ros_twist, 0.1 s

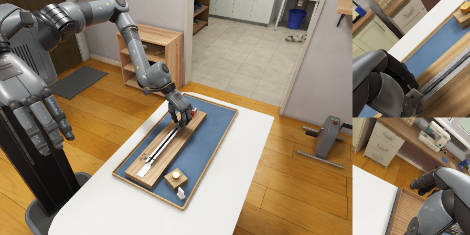R 503 -52 1236, 0 0 -100, 100 0 0, 96, tips 17 -13 122, 29 106 123, 6 107 125, -18 107 121. L 430 433 868, 8 0 -100, -100 -5 -8, 18, tips 16 -29 124, 25 -64 125, 6 -64 125, -13 -40 67. Base. Camera 908 -149 1541, -49 58 -65, 76 65 0

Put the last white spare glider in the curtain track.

right_twist: {linear: {x: 0.000, y: 0.000, z: 0.000}, angular: {x: 0.00, y: 0.00, z: 0.00}}
right_gripper: {position: 0.096}
right_thumb: {thumb_x: 0.000, thumb_y: 0.000, thumb_z: 0.000}
right_index: {index_x: 0.000, index_y: 0.000, index_z: 0.000}
right_middle: {middle_x: 0.000, middle_y: 0.000, middle_z: 0.000}
right_ring: {ring_x: 0.000, ring_y: 0.000, ring_z: 0.000}
left_twist: {linear: {x: 0.016, y: -0.027, z: 0.090}, angular: {x: 0.00, y: 0.00, z: 0.17}}
left_gripper: {position: 0.018}
left_thumb: {thumb_x: 0.000, thumb_y: 0.000, thumb_z: 0.000}
left_index: {index_x: 0.000, index_y: 0.000, index_z: 0.000}
left_middle: {middle_x: 0.000, middle_y: 0.000, middle_z: 0.000}
left_ring: {ring_x: 0.000, ring_y: 0.000, ring_z: 0.000}
cmd_vel: {linear: {x: 0.000, y: 0.000}, angular: {z: 0.00}}
